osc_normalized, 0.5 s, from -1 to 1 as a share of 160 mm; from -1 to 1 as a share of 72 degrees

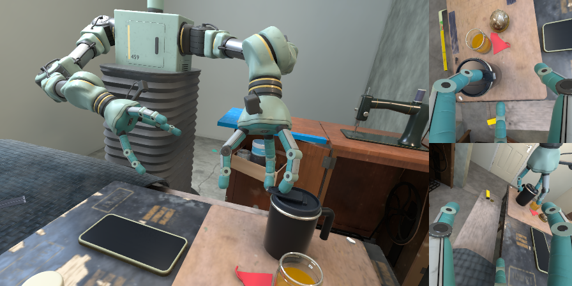R 526 282 95, 8 93 -36, 100 -9 -1, 142, tips 0 -82 147, 71 41 147, -72 41 146. L 646 537 103, 43 17 -89, 34 -94 -1, 88, tips 0 70 146, 38 -20 147, -37 -21 147. Camera 1041 531 305, -92 -21 -34, -25 96 10

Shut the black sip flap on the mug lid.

[0.001, 0.002, -0.002, 0.000, 0.000, 0.000, -1.00, 0.000, 0.000, 0.000, 0.000, 0.000, 0.000, 0.000, 0.000, 0.000, -0.016, -0.013, 0.111, 0.000, 0.000, 0.000, -0.23, 0.000, 0.000, 0.000, -0.030, -0.028, -0.009, 0.000, 0.000, 0.000]
